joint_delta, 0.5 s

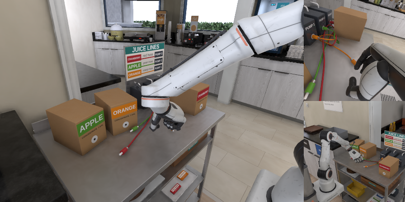R joints -21 14 117 -69 75 134, 582 15 58, 36 -5 -93, -15 -99 0, 14, tips 25 41 154, 24 92 157, 9 62 105, -14 57 92, -30 56 84. Torso joints 466. Base. Camera 172 521 504, 62 -66 -44, -72 -69 2

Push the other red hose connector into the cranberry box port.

R528388648386164496501t500500500i500500500m500500500r500500502l501500501 B500500500
